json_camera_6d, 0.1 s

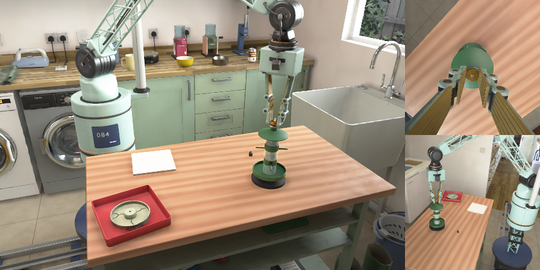R 255 -62 1137, -1 90 44, -84 -24 49, 27. Camera 703, 0 -90 -44
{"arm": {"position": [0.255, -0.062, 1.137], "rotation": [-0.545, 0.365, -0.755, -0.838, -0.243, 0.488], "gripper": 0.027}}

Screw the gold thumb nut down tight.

{"arm": {"position": [0.255, -0.062, 1.137], "rotation": [-0.819, 0.248, -0.518, -0.574, -0.362, 0.735], "gripper": 0.000}}
